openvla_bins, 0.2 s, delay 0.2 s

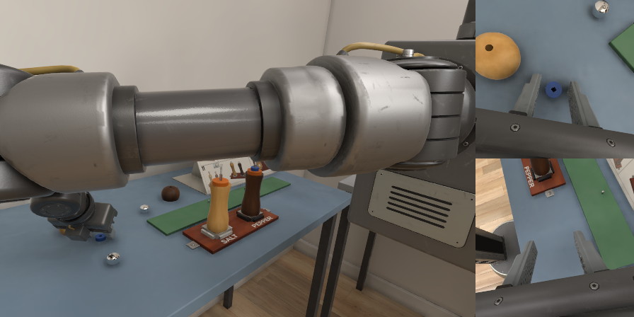R 237 -22 961, -55 81 -20, -66 -27 71, 52. L -314 169 665, -5 55 83, 100 9 0, 38. Camera 392, 9 -96 -28

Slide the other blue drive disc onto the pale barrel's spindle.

128 128 128 128 128 128 120 128 128 128 128 128 128 34
